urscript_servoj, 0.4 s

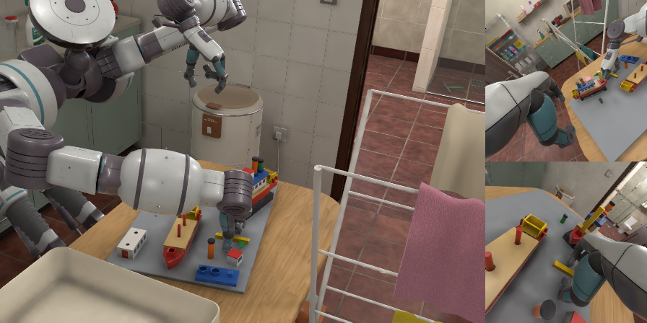R joints -42 140 70 75 139 -72 -81, 822 -190 9, 0 -1 -100, -24 97 0, 16, tips 24 33 133, 26 84 135, 8 54 93. L joints 156 45 -79 126 89 -98 80, 582 77 304, 0 0 -100, -100 0 0, 40, tips 21 -17 145, 22 -100 147, 9 -54 93. Torso joints 272. Camera 1316 -1270 891, -36 80 -48, 90 44 7
servoj([-0.7333, 2.4351, 1.2299, 1.3022, 2.4182, -1.2612, -1.4115]) # right
rq_move(222) # right
set_thumb([0.024, 0.033, 0.133]) # right
set_index([0.026, 0.084, 0.135]) # right
set_middle([0.008, 0.054, 0.093]) # right
servoj([2.7201, 0.7799, -1.3788, 2.1944, 1.5484, -1.7057, 1.3989]) # left
rq_move(170) # left
set_thumb([0.021, -0.017, 0.145]) # left
set_index([0.022, -0.100, 0.147]) # left
set_middle([0.009, -0.054, 0.093]) # left
set_torso([0.272])

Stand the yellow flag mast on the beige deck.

servoj([-0.7332, 2.4348, 1.2295, 1.3011, 2.4172, -1.2617, -1.4131]) # right
rq_move(237) # right
set_thumb([0.024, 0.038, 0.133]) # right
set_index([0.027, 0.079, 0.135]) # right
set_index([0.022, -0.099, 0.147]) # left
set_middle([0.008, -0.054, 0.092]) # left
